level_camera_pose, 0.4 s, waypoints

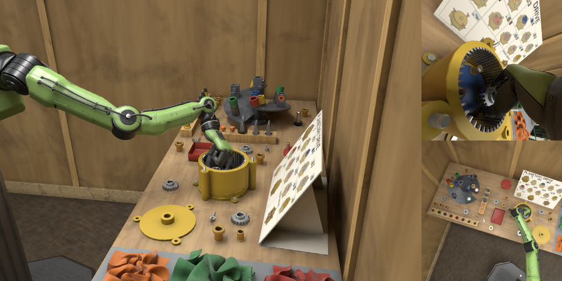R 4 700 1205, -29 89 -35, 77 0 -63, 32, tips 14 15 124, 15 78 125, 6 45 63, -10 43 56. Base. Camera 782, -1 44 90, 100 2 0
R501675551471589465577500437032t500500500i500500500m500500500r500500500 B500500500

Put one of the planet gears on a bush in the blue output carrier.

R501677551471589466577500436017t502524495i502476495r500499500
